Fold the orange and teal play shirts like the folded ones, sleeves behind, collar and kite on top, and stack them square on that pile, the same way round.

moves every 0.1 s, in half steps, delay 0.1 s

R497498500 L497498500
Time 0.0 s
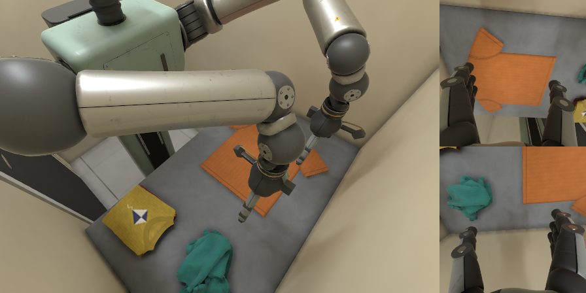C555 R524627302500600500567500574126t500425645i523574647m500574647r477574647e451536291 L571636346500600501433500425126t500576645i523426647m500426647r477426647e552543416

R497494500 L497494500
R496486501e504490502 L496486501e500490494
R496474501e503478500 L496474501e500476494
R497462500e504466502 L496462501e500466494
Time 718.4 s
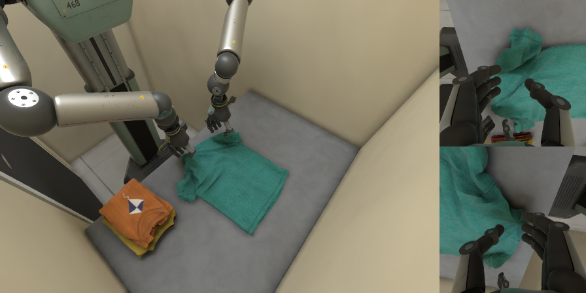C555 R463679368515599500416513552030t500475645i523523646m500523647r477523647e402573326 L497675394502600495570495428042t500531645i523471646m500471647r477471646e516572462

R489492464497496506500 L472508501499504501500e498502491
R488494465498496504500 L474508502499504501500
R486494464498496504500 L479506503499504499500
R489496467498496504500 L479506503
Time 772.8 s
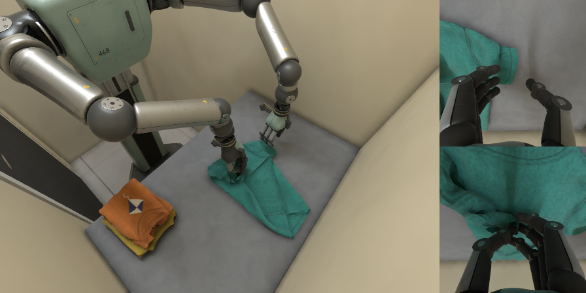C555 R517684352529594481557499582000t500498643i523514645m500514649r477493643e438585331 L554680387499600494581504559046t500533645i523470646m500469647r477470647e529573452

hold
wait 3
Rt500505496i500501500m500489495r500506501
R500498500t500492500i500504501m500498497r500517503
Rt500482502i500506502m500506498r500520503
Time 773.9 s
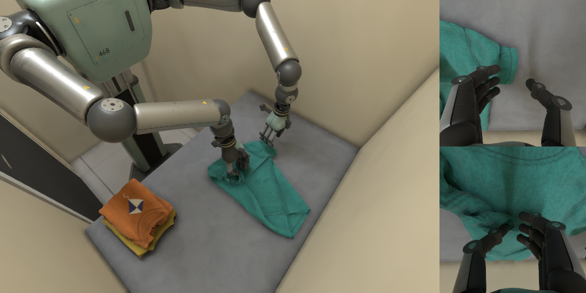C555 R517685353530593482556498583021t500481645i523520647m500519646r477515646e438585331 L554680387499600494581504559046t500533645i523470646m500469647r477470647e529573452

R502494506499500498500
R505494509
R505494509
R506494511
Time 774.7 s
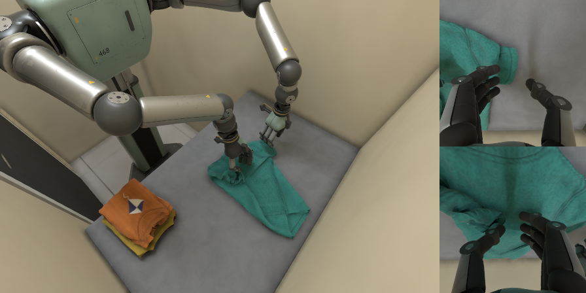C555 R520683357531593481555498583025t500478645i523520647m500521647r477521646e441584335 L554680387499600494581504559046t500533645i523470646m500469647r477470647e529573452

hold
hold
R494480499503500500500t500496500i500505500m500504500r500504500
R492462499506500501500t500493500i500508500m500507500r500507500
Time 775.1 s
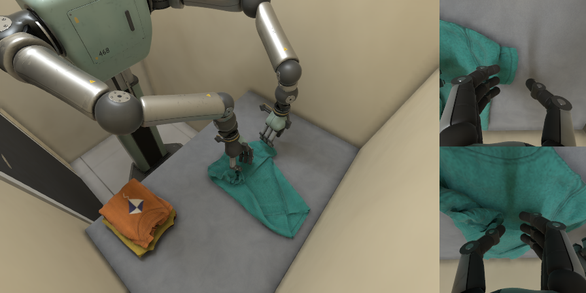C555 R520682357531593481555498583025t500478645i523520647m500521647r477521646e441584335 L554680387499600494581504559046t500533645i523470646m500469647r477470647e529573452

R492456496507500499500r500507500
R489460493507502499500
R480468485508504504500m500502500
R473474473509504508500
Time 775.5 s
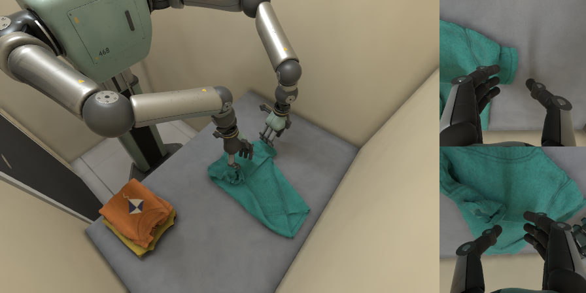C555 R519674356531594486556494582038t500471645i523527647m500527647r477528646e438580330 L554679387499600494581504559046t500533645i523470646m500469647r477470647e529573452

R462480459510504510500t500499500
R454484453510506510500
R451486449511506507500e466488458
R452488451511506507500 L496496501
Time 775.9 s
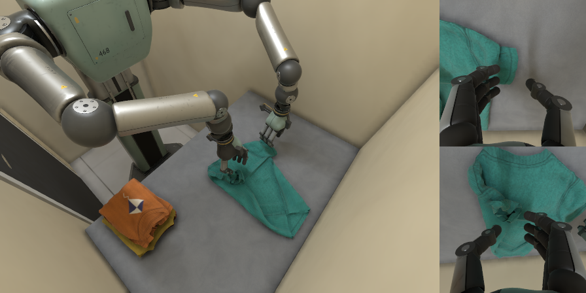C555 R511670347524597492560492580039t500471645i523528647m500528647r477528646e433578322 L554680387499600494581504559046t500533645i523470646m500469647r477470647e529573452

R455490457509506505500
R457494460508506504500
R461496462507506502500
R464496465507504502500
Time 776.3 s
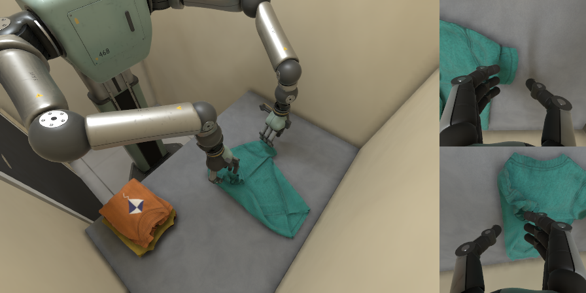C555 R502669338520598498564489576039t500470645i523528647m500528647r477528646e423576313 L554679387499600494581504559046t500533645i523470646m500469647r477470647e529573453

R466496468506504501500
R473498473506504501500
R483498485
hold
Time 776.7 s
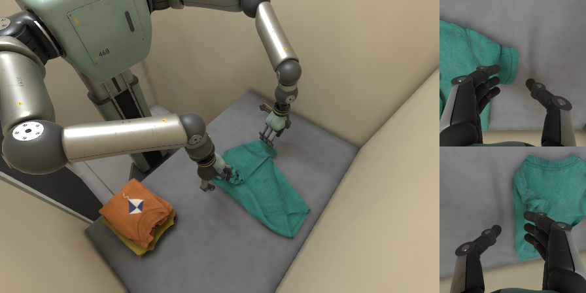C555 R495668331520598501566486574039t500470645i523528647m500528647r477528646e415576307 L554679387499600494581504559046t500533645i523470646m500469647r477470647e529573452

hold
hold
R497498500
R500498500
R514502504498500501500
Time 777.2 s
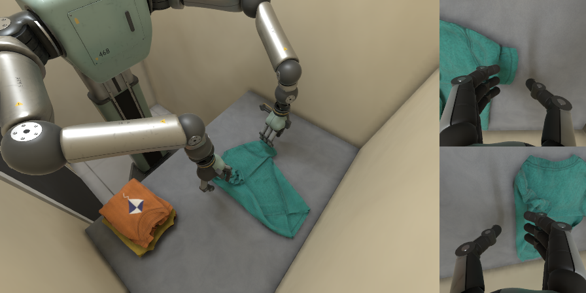C555 R495668331520598501566486574039t500470645i523528647m500528647r477528646e415576307 L554679387499600494581504559046t500533645i523470646m500469647r477470647e529573452

R532506510496498501500
R545510515494498502500
R552512517493498501500
R554512518493498501500
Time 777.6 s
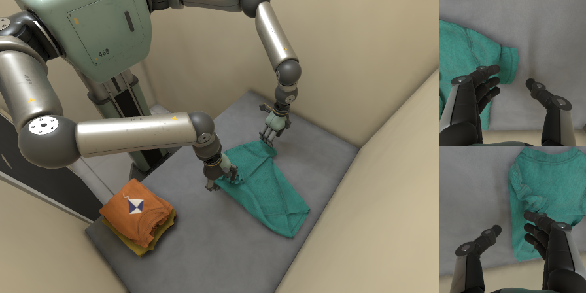C555 R502670333518598499565488575039t500470645i523528647m500528647r477528646e421577312 L554679387499600494581504559046t500533645i523469646m500469647r477470647e529573452

R549510517493498501500
R547508516494498499500
R539506513496498501500e540502550
R521504506e525496534
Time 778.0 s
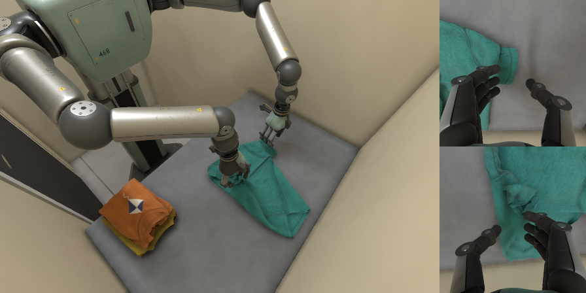C555 R513672336518598495564492576039t500470645i523528647m500528647r477528646e433578322 L554679387499600494581504559046t500533645i523469646m500469647r477470647e529573452

R504498502499500498500e509498511
R497498500
hold
R497498503t500498500i500502500m500502500r500502500
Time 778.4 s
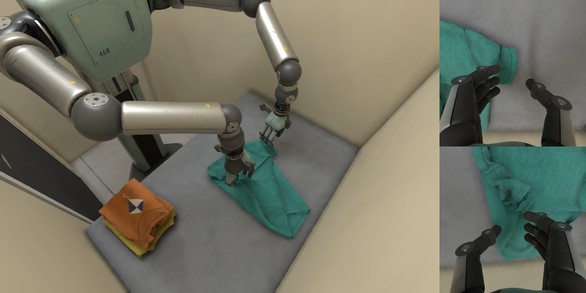C555 R516673337517598494564494577039t500470645i523528647m500528647r477528646e436578326 L554680387499600494581504559046t500533645i523470646m500469647r477470647e529573452

R495504517500500503500t500497500i500503500m500503500
R496508529501500504500r500502500
R495514535499500506500
R493520536501500507500
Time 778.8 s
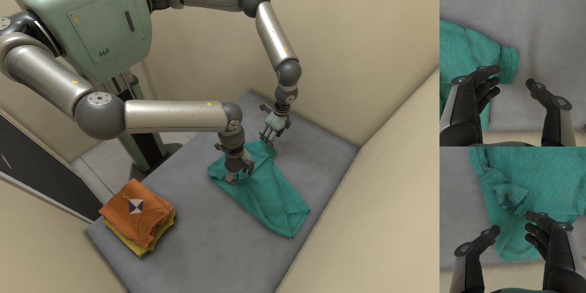C555 R516674340516599494564494577044t500468645i523530647m500530647r477530646e437578328 L554679387499600494581504559046t500533645i523470646m500469647r477470647e529573452

R491526536501498507500
R491528530501498507500
R492530522
R491532518
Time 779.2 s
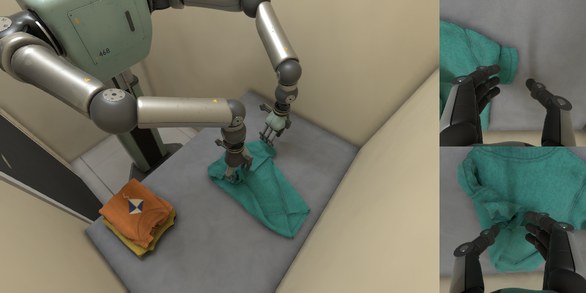C555 R515680348510599494564498577045t500468645i523531647m500531647r477530646e441582334 L554679387499600494581504559046t500533645i523470646m500469647r477470647e529573452

R490532513
R489528509
R493516503
R497504500500500500500
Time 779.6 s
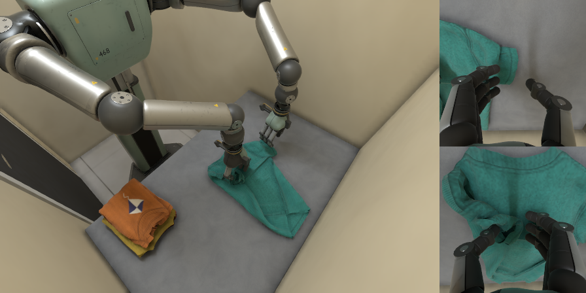C555 R514687351510599495564498577045t500468645i523531647m500531647r477530646e441586336 L554679387499600494581504559046t500533645i523470646m500469647r477470647e529573452

hold
hold
R494498502t500502500i500498500m500498500r500498500
R494498505t500505500i500495500m500495500r500495500
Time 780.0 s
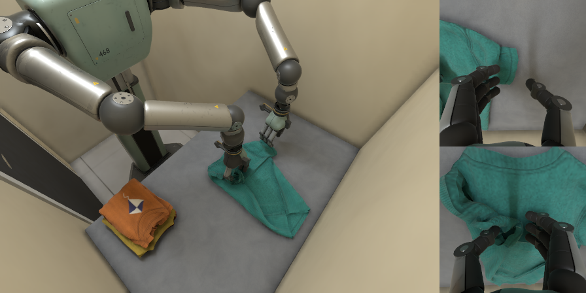C555 R514688351509599494564498577045t500468645i523531647m500531647r477530646e442587337 L554679387499600494581504559046t500533645i523470646m500469647r477470647e529573452

R494500505i500495500
R492500506t500505500i500495500m500495500r500495500
R492500506t500505500i500495500m500495500r500495500
R494500505501502502500t500505500i500495500m500495500r500495500
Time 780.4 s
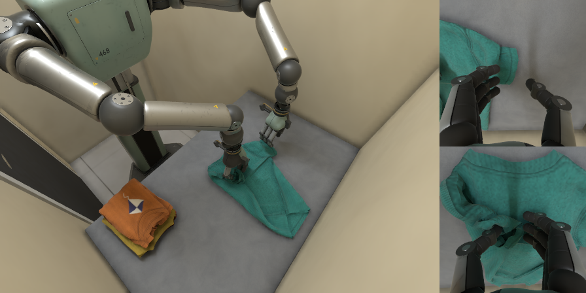C555 R513688352510599494564498577036t500472645i523526647m500526647r477525646e441587337 L554679387499600494581504559046t500533645i523470646m500469647r477470647e529573452

Rt500505500i500495500m500495500r500495500
R497498500500500500500t500505500i500495500m500495500r500495500
Rt500505500i500495500m500495500r500495500
Rt500505500i500495500m500495500r500495500
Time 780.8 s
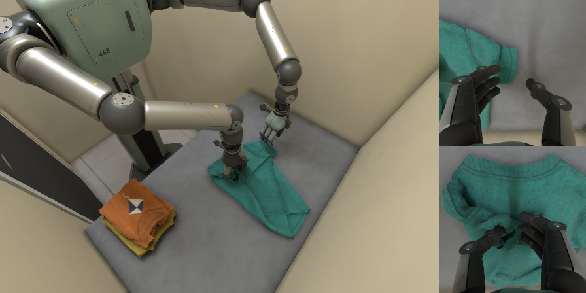C555 R513688353509599495564498577025t500477645i523520647m500520647r477520646e441587337 L554679387499600494581504559046t500533645i523470646m500469647r477470647e529573452

Rt500505500i500495500m500495500r500495500
Rt500505500i500495500m500495500r500495500
Rt500505500i500495500m500495500r500495500
Rt500505500i500495500m500495500r500495500
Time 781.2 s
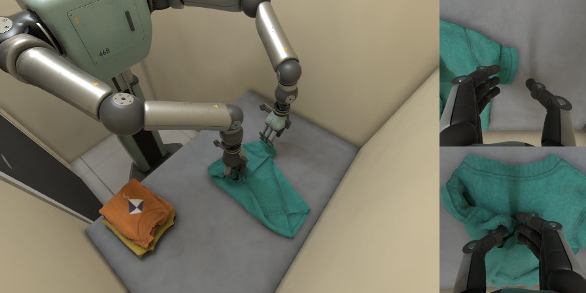C555 R513688352509599495564498577015t500482645i523515647m500515647r477514647e441587337 L554679387499600494581504559046t500533645i523470646m500469647r477470647e529573452

R496498501t500505500i500495500m500494500r500495500
Rt500505500i500494500m500494500r500495500
Rt500505500i500494500m500494500r500495500
Rt500505500i500494500m500493499r500495500
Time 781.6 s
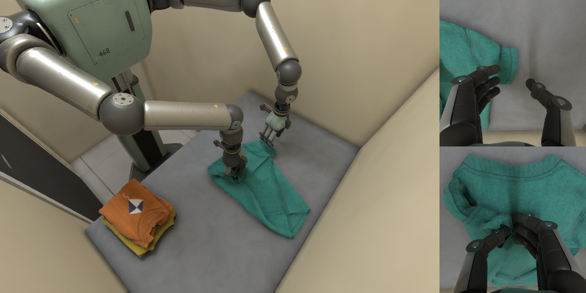C555 R513688353509599495564498577005t500487645i523509647m500510647r477509647e441587337 L554679387499600494581504559046t500533645i523470646m500469647r477470647e529573452

R497498500t500506500i500494500m500492499r500495500
Rt500504499i500494499m500491498r500494499
Rt500505498i500497499m500494498r500498499
Rt500511495i500495498m500491496r500496498
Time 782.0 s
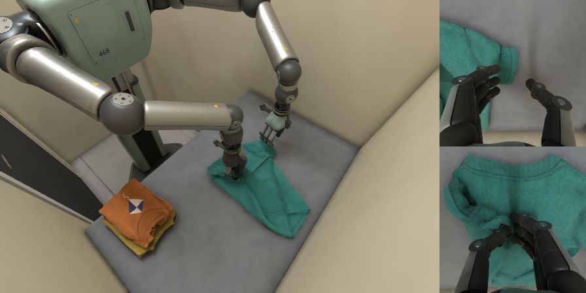C555 R513688353509599495564498577003t500488647i523503647m500509649r477503647e441587337 L554679387499600494581504559046t500533645i523470646m500469647r477470647e529573452

Rt500516493i500494497m500488495r500495498
Rt500517493i500493497r500494498
R497492503497500497500t500516493m500487494
R499484506496498495500
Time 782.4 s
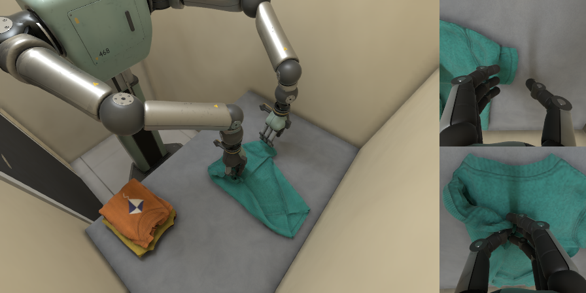C555 R513688353509599494564498577001t500491645i523497645m500510649r477498645e441587337 L554679387499600494581504559046t500533645i523470646m500469647r477470647e529573452

R502480509495496494500m500485494
R503480510494498492500
R504480515494498489500
R507482518494498489500
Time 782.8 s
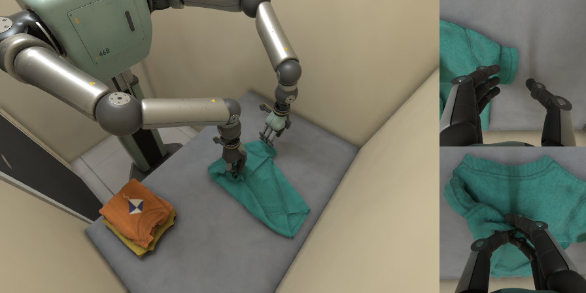C555 R514684354514599491563498578001t500493645i523495644m500512650r477496644e441585335 L554679387499600494581504559046t500533645i523470646m500469647r477470647e529573452

R507488518494498492500
R507490518495498494500
R503494510
R500496503499500498500
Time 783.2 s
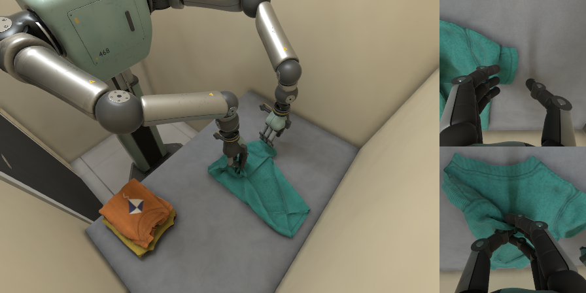C555 R516682358520597487561498579000t500494645i523495644m500512650r477496644e441584335 L554679387499600494581504559046t500533645i523470646m500469647r477470647e529573452

hold
hold
R496498501
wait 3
R496502498503500497500
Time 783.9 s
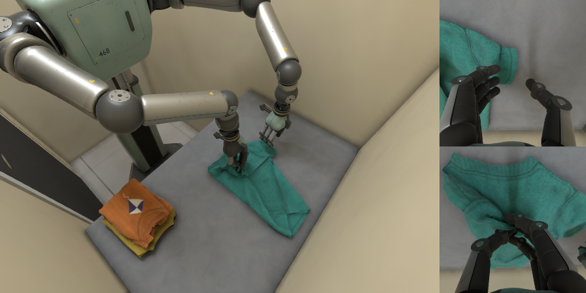C555 R516682358520597487561498579000t500494645i523495644m500512650r477496644e441584336 L554679387499600494581504559046t500533645i523470646m500469647r477470647e529573452

R496506498508500494500
R495508497511500491500
R495508497511500491500
R495510497511500491500e480506475
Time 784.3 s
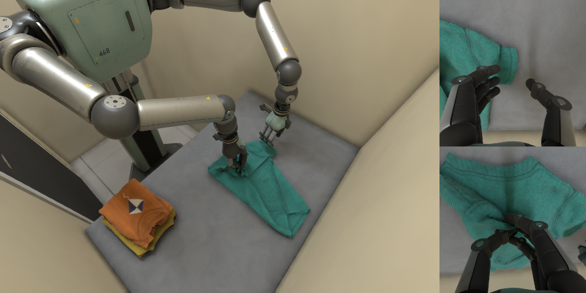C555 R516683358524597491561492579000t500494645i523495644m500512650r477496644e439586332 L554679387499600494581504559046t500533645i523470646m500469647r477470647e529573452

R494510499511498491500
R495508497511500491500
R493506498509500492500
R496502498506500495500 L497498500
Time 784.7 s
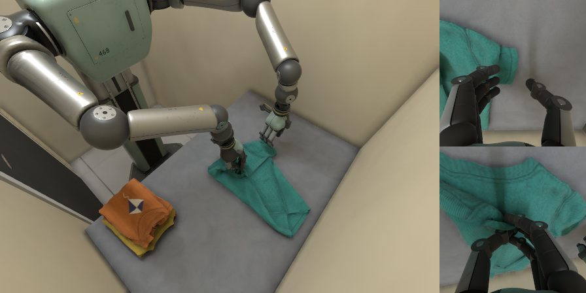C555 R516686358530595499560482578000t500494644i523495644m500512650r477496644e434587326 L554679387499600494581504559046t500533645i523470646m500469647r477470647e529573452

hold
hold
hold
Rt500509495i500502500m500485494r500502500
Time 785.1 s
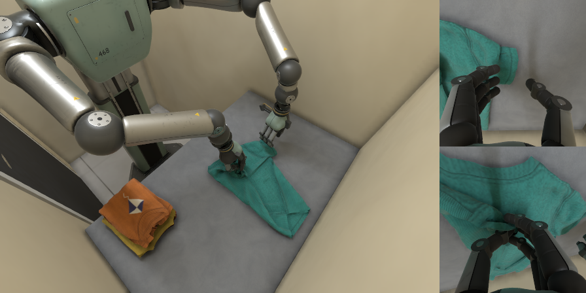C555 R516686357532595501560479577000t500494644i523495644m500512650r477496644e432588324 L554679387499600494581504559046t500533645i523470646m500469647r477470647e529573452

R497500500t500499498i500511502m500494496r500511502
Rt500488500i500518502m500505496r500518502
Rt500484501i500522503m500508497r500519502
Rt500484501i500518501m500510498r500516501
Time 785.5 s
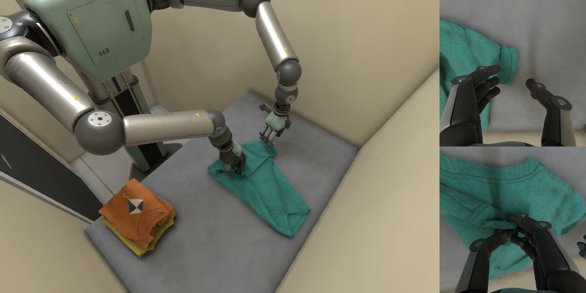C555 R516686357532595501560479577003t500492644i523503645m500512648r477504645e432588324 L554679387499600494581504559046t500533645i523470646m500469647r477470647e529573452

Rt500490501i500511501m500507500r500510501
Rt500496500m500503500
hold
R498498501
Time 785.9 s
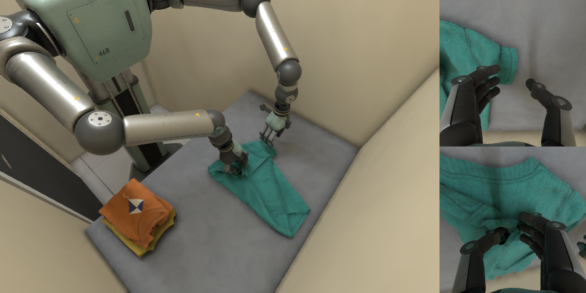C555 R516686357532595501560479577025t500477645i523520647m500521646r477520647e432588324 L554679387499600494581504559046t500533645i523470646m500469647r477470647e529573452

hold
hold
R500500503
hold
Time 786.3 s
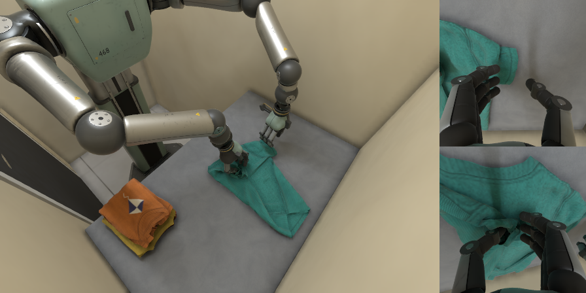C555 R516686358532595501560479577025t500478645i523520647m500521646r477520647e432588324 L554679387499600494581504559046t500533645i523470646m500469647r477470647e529573452

R501498504
R501498504
R502498506
R503498507500498497500
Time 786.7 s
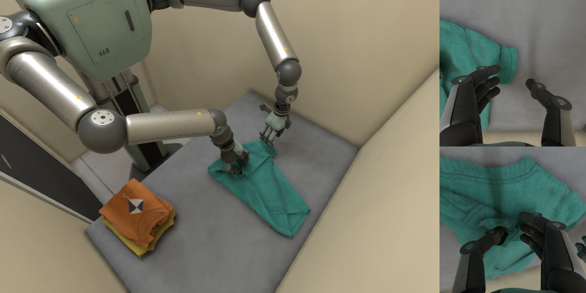C555 R517687359532595501560479577025t500478645i523520647m500521646r477520647e433589325 L554679387499600494581504559046t500533645i523470646m500469647r477470647e529573452

R508498509
R509498511500498497500
R511498514
R514498517502500496500
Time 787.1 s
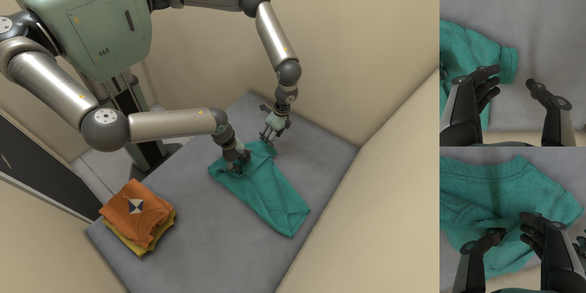C555 R519687361533594502558478578025t500478645i523520647m500521646r477520647e434589327 L554679387499600494581504559046t500533645i523470646m500469647r477470647e529573452

R517498517502500496500
R518498519
R520498522500498497500
R522498524502498496500
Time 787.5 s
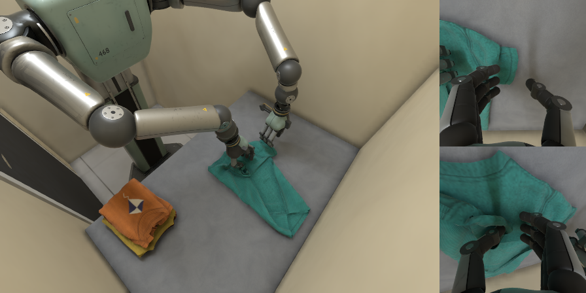C555 R524687365535594503558476578025t500478645i523520647m500521646r477520647e436590330 L554679387499600494581504559046t500533645i523470646m500469647r477470647e529573452

R522498524
R517498517500500497500
hold
hold
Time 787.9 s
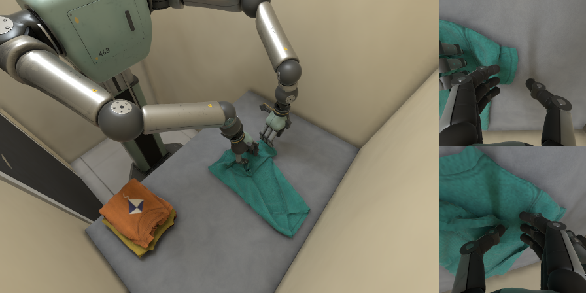C555 R528687369537593504557474578025t500478645i523520647m500521646r477520647e439591335 L554679387499600494581504559046t500533645i523470646m500469647r477470647e529573452

hold
R497498500
hold
R497496500t500499500i500502500m500501500r500502500
R499482496498500501500t500495500i500505500m500505500r500505500
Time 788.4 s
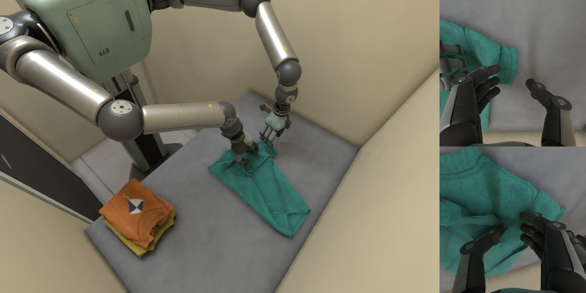C555 R528687369537593504557474578025t500478645i523520647m500521646r477520647e439591335 L554679387499600494581504559046t500533645i523470646m500469647r477470647e529573452

R504464492497500503500r500505500
R506454488495500504500
R505454483495500504500m500501500
R502462477495500507500e514468511
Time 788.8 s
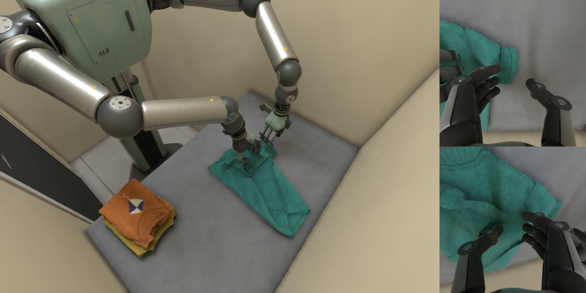C555 R529681367535594502557477579034t500474645i523525647m500525646r477525647e441587336 L554679387499600494581504559046t500533645i523470646m500469647r477470647e529573452

R496474473495502509500
R490478462496504511500
R482482455498504510500
R476486448498504510500
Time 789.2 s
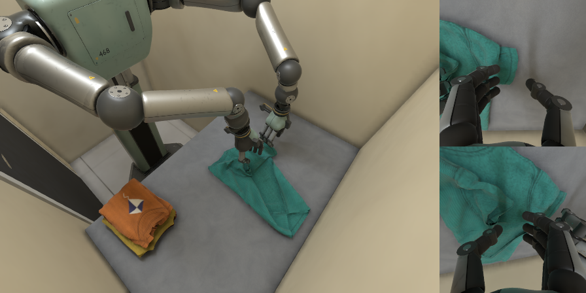C555 R529675362529596498559483579035t500473645i523525647m500525646r477525647e442582337 L554679387499600494581504559046t500533645i523470646m500469647r477470647e529573452

R471490446498504510500
R470492447498504510500
R472494453496504508500
R480496472
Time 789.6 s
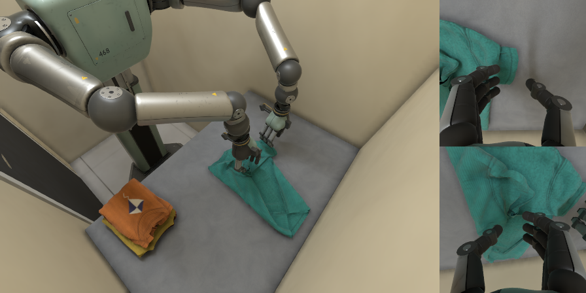C555 R524673350522597496563489577035t500473645i523525647m500525646r477525647e440579332 L554679387499600494581504559046t500533645i523470646m500469647r477470647e529573452

R490498490
hold
hold
hold
R487494487 L489496493500498500500t500499500i500501500m500502500r500501500
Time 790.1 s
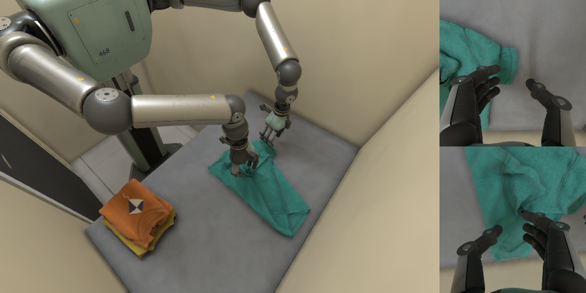C555 R522672346520598495563491577035t500473645i523525647m500525646r477525647e439579331 L554679387499600494581504559046t500533645i523469646m500469647r477470647e529573452

R479490474501502502500 L483494488500496500500t500495500i500505500m500505500r500505500
R474486465 L475494485500496500500m500506500
R471486461501502502500 L473494483500496500500t500495500i500505500m500506500r500505500
R469488458 L473494483498496501500t500495500i500504500r500504500
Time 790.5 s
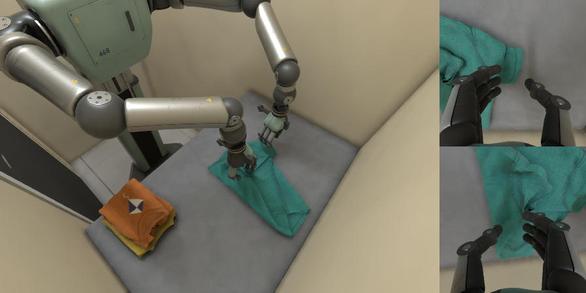C555 R518671342520598495564491576035t500473645i523525647m500525646r477525647e436578327 L552679385499600494580504560039t500530645i523473646m500473647r477473647e528573452

R468488457501502502500e480488472 L472494481498494501500t500497500i500501500r500501500
R465488454501502502500 L471496480499494498500t500493498i500504499m500504499r500504499
R462490453501502502500 L468496480499494498500t500498500i500501500m500501500r500501500
R459496453503502503500 L467498478500494500500t500496499i500502500m500503499r500502500
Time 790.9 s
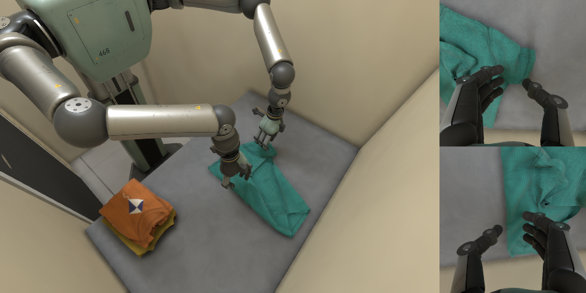C555 R512669332519598495565491575035t500473645i523525647m500525646r477525647e430575319 L546678380499600493577505563031t500525645i523476646m500477647r477476646e528574450

R460496450501502504500 L467498478500494500500t500501501i500500501m500499500r500500501e494500474
R460498450501502504500 L467500478500496500500
R459498453500502503500 L470498478500496500500
R461500455500502503500 L468500480502494499500
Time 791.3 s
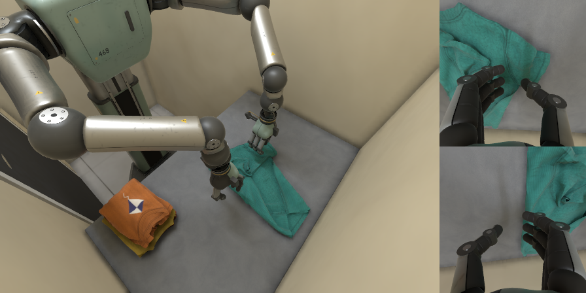C555 R504668321516599496567492574035t500473645i523525647m500525646r477525647e423574313 L540678375500600493575505566028t500524645i523477647m500478646r477477647e527574447

R461500455500502503500 L468502480502494499500
R461500455501502504500 L469504481500494500500
R463500458 L472502481500496500500
R466500461500502503500 L473502483499496498500
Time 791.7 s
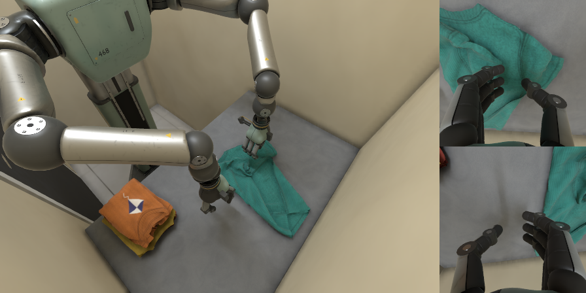C555 R496669311513599496568494573035t500473645i523525647m500525646r477525647e416574307 L533679371500600494572504570029t500524645i523477647m500477646r477477647e526575442

R468502467e486496489 L475504485499496498500
R469502468500500503500 L474504487500496500500
R473500473 L480504491
R484500487501502502500 L491502495
